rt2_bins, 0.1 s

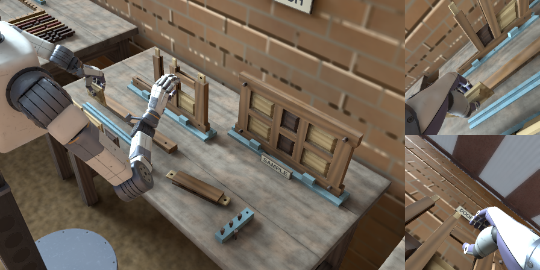R 606 -53 216, 99 11 -5, 3 15 99, 46, tips 15 16 124, 21 77 126, 4 77 125, -13 77 121, -28 79 110. L 436 232 121, 0 -1 -100, -100 5 0, 12, tips 16 -32 124, 21 -60 125, 4 -58 125, -13 -56 121, -28 -56 109. Base. Camera -209 -1052 1098, 52 54 -66, 72 -69 1

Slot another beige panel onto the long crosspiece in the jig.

0 119 126 123 127 143 128 132 128 128 128 128 128 128 128 128 128 128 128 128 128 128 128 137 115 138 128 128 128 255 127 129 128 128 128 128 128 128 128 128 128 128 128 128 128 128 128 128
